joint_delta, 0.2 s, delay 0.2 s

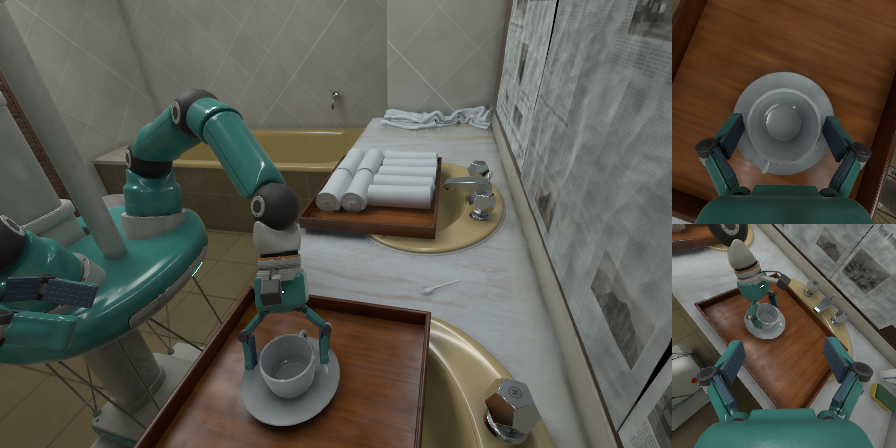R joints 32 -2 116 54 46 49, 477 -324 267, 69 47 -54, 70 -63 34, 96. L joints -29 68 60 10 38 -52, 603 -202 62, 17 -53 -83, -95 -31 0, 96. Torso joints 494. Camera 795 -478 491, -28 81 -52, 96 28 -9

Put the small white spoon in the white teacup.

R499500500500500501500 L521418564492511520490
